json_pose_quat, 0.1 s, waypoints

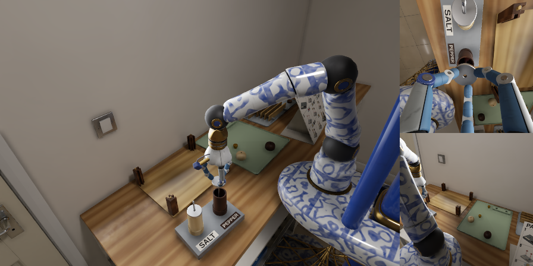R 336 348 214, 0 0 -100, 81 -59 0, 34, tips 0 -25 146, 22 12 146, -20 16 145. Base. Camera -47 794 812, 59 -58 -56, -72 -69 -6
{"arm": {"position": [0.336, 0.348, 0.214], "rotation": [0.001, -0.892, -0.452, -0.001], "gripper": 0.034, "thumb": [0.000, -0.025, 0.146], "index": [0.022, 0.012, 0.146], "middle": [-0.020, 0.016, 0.145]}, "base": [0.000, 0.000, 0.000]}

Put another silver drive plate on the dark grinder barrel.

{"arm": {"position": [0.336, 0.348, 0.204], "rotation": [-0.004, -0.890, -0.455, 0.003], "gripper": 0.020, "thumb": [0.000, -0.001, 0.134], "index": [-0.006, -0.003, 0.128], "middle": [0.005, -0.003, 0.129]}, "base": [0.001, 0.001, 0.000]}
